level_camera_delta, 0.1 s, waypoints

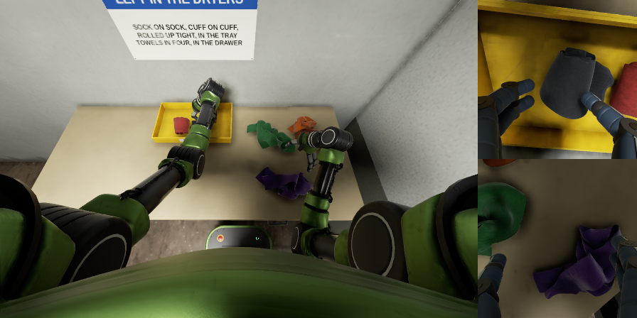R 274 701 369, 0 100 0, 61 0 -79, 126, tips 0 -75 145, 12 74 147, -12 74 146. L -177 738 606, 0 99 10, -100 0 -1, 59, tips 0 39 146, 12 -36 147, -12 -37 147. Base. Head 0 63. Camera 1639, 0 89 45, 100 0 0

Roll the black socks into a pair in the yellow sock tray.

R500500500500500500500t500500500i500500500m500500500 L511507500501504518491t500496499i500503500m500503500 E500500
